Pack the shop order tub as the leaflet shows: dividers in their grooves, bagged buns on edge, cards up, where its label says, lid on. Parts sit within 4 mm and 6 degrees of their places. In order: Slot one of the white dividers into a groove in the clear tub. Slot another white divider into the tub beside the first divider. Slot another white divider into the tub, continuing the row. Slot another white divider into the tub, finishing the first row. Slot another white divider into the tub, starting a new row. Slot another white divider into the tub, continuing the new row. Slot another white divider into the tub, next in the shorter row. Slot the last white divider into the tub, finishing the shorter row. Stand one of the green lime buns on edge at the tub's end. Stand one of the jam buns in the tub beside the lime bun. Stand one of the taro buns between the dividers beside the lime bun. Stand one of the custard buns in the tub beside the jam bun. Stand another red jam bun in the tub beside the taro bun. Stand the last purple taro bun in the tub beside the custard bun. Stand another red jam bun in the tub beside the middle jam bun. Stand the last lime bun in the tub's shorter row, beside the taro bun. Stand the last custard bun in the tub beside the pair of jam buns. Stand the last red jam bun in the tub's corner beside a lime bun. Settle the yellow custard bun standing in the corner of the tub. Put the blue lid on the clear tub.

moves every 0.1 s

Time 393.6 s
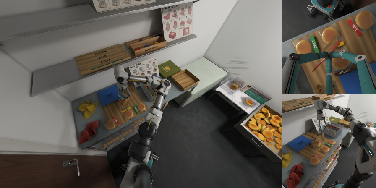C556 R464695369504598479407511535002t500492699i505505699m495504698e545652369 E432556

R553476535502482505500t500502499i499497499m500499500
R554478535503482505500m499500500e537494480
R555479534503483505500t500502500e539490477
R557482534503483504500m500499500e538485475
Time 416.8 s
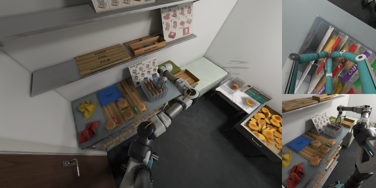C556 R559726423495600496411494455004t500492699i506505699m493505699e584639336 E432556

hold
R500498498
hold
hold
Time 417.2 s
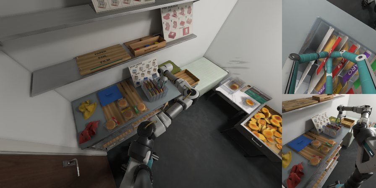C556 R559726423495600496411494455004t500492699i506505699m493505699e584639335 E432556

hold
hold
hold
hold
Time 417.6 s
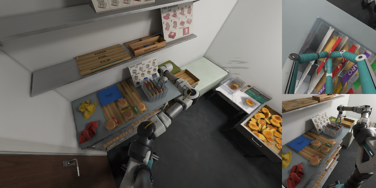C556 R559726423495600496411494455004t500492699i506505699m493505699e584639335 E432556

hold
hold
hold
hold
hold
